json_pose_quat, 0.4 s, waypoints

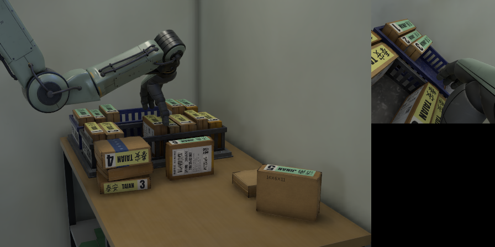R 606 111 132, 12 5 -99, 10 99 6, 115, tips 20 -25 140, 27 138 141, 5 139 142, -16 139 138. Base. Camera -23 -1221 521, 46 84 -27, 88 -48 -1
{"arm": {"position": [0.606, 0.111, 0.132], "rotation": [0.058, 0.054, 0.996, 0.029], "gripper": 0.115, "thumb": [0.020, -0.025, 0.140], "index": [0.027, 0.138, 0.141], "middle": [0.005, 0.139, 0.142], "ring": [-0.016, 0.139, 0.138]}, "base": [0.000, 0.000, 0.000]}

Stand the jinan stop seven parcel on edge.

{"arm": {"position": [0.638, 0.027, 0.143], "rotation": [0.093, 0.251, 0.964, 0.000], "thumb": [0.019, -0.030, 0.138], "index": [0.027, 0.141, 0.138], "middle": [0.005, 0.142, 0.139], "ring": [-0.016, 0.143, 0.135]}}
